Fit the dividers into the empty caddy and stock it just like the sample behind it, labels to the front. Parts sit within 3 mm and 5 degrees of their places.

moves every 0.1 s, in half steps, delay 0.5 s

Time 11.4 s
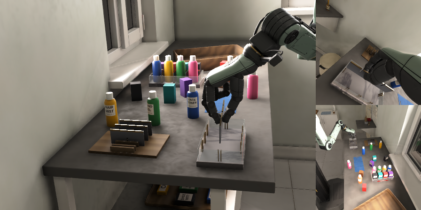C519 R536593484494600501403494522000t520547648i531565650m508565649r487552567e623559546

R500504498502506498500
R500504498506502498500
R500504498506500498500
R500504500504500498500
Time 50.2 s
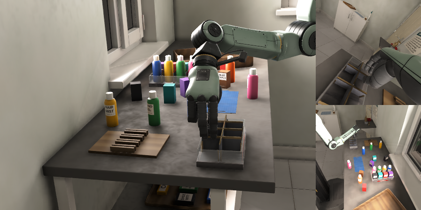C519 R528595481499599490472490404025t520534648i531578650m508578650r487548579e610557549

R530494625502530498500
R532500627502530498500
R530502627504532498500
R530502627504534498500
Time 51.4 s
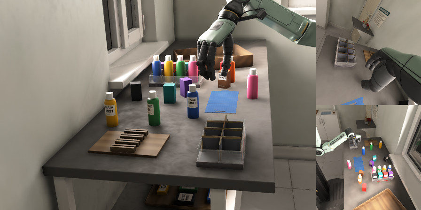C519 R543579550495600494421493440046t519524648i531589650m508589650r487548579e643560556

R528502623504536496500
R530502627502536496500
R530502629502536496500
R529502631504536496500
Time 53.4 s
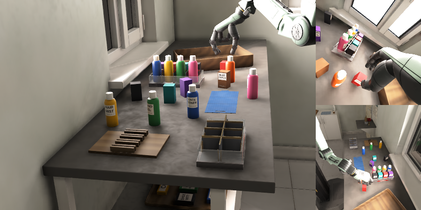C519 R569592669500600499410501544046t519524648i531589650m508589650r487548579e626558582

R498510500
R500518502
R500526500
R500528498
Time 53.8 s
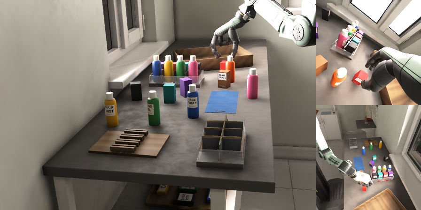C519 R569594669500600500411500545046t519524648i531589650m508589650r487548579e626558581

R500524500
R500518500
R500508500
hold
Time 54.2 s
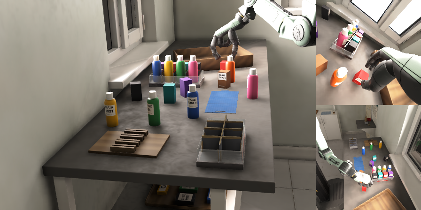C519 R569597669500600500411500545046t519524648i531589650m508589650r487548579e626558581

hold
Rt500503500i500497500m500497500
Rt500505500i500495500m500495500
Ri500495500m500495500
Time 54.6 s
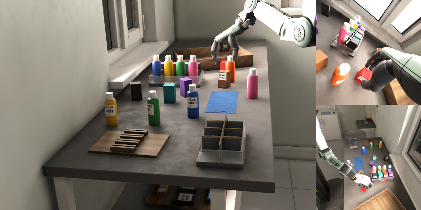C519 R569601669500600500411500545046t519524648i531589650m508589650r487548579e627558580

Rt500504500i500495500m500495500
Rt500503500i500495500m500495500
Rt500503500i500495500m500495500
Rt500499500i500495500m500495500
Rt500502500i500499500m500499500
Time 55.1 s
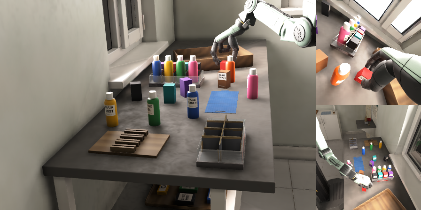C519 R569601669500600500411500545039t520527648i531585650m508585650r487548579e627558580

Rt500506499i500498499m500499499r500500498
Rt501512498i500498499m500498499r500500496
R500488498t501510498i499496499m499497498
R500460498t501510498i499494499m499494498r500500496
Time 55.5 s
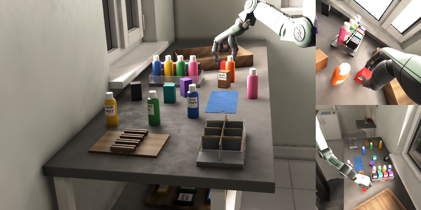C519 R569601669500600500411500545032t520529649i531580650m508580650r487548579e627558580

R496430492r500500497
R493406482500498500500r500500497
R485400465m500495499r500501497
R478408445498496500500
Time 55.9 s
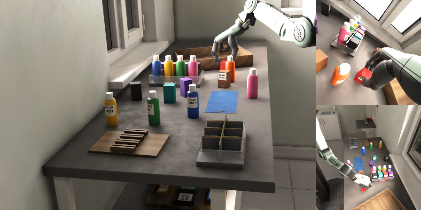C519 R569601669500600500411500545030t520531648i531580650m509580650r487548576e627558580

R471428425498496500500r500501497
R461450405498496500500
R460470389498496500500r500501498
R460488379498496500500
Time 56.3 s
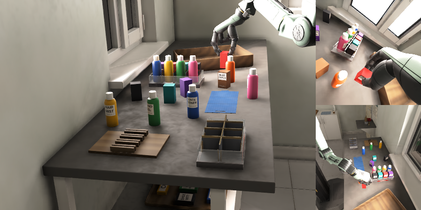C519 R568584666500600501411499545029t520531648i530579650m508579650r487548572e625558581

R460498377498496500500r500502499
R462500377498494500500
R468500383498494500500
R474500389498496502500
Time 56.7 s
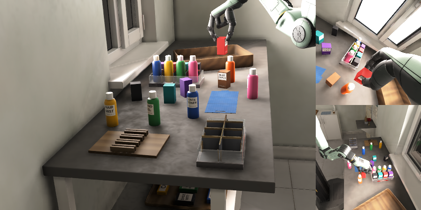C519 R561570648500600501409500542029t520531648i530579650m508579650r487550569e626559573

R476500393498496502500
R478502397498494500500
R479502403
R481500407498496502500
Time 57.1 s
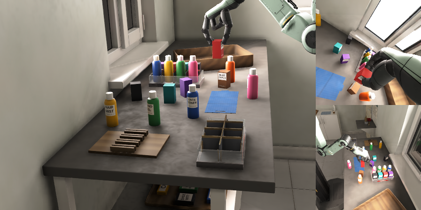C519 R553569620501600501408500539029t520531648i530579650m508579650r487552568e632561561

R485500407498496502500
R487500411498496500500
R489500412498496500500
R489500412498496500500
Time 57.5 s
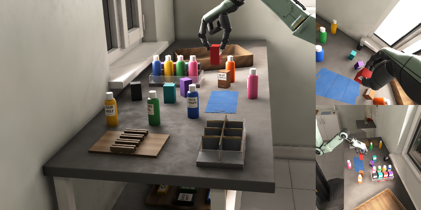C519 R548569597501600501407500536029t520531648i530579650m508579650r487552568e640560556

R489502412498496500500
R491500412498496500500
R493500410498496500500
R495500410498496500500
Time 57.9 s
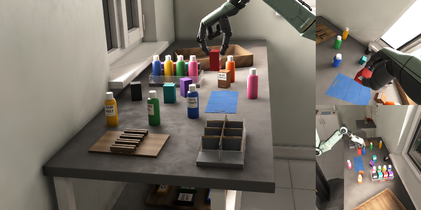C519 R545569576500600501406500534029t520531648i530579650m508579650r487552568e645560557

R495500410498496500500
R497500406498496500500
R497500400498496500500
R500500392498496500500
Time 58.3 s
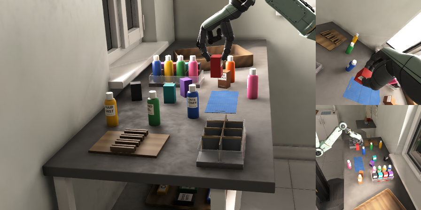C519 R543569556500600501405500532029t520531648i530579650m508579650r487552568e643560560

R502502386498496500500
R504506384500496500500
R506514386500496498500
R507530406498496498500
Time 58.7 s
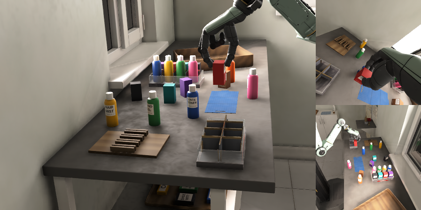C519 R543569535500600501404500529029t520531648i530579650m508579650r487552568e636561560

R506546436
R503552462496498500500
R501552482
R500536496498498500500
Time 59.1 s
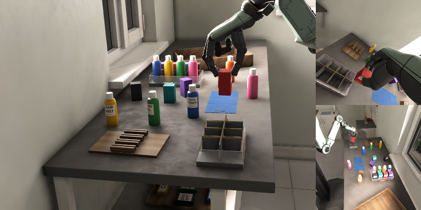C519 R544570509499600502404499527029t520531648i530579650m508579650r487552568e627560551

R500514500
hold
hold
R502508502
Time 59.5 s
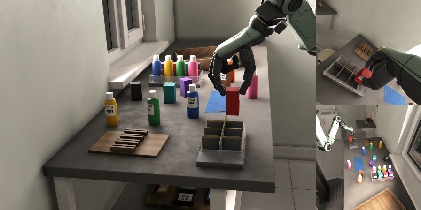C519 R545580496500600501403500525029t520531648i530579650m508579650r487552568e627560551

R502522502500498500500t500510498r500500499
R502536502
R500544500
R500542500
